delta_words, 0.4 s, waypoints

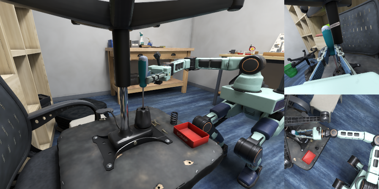R 11 112 493, -46 0 -89, -89 -2 46, 21. Base. Camera 886, 0 33 94, 100 0 0

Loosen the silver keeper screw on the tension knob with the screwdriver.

R left 6 down 4 ccw 21 close 21 B500500500
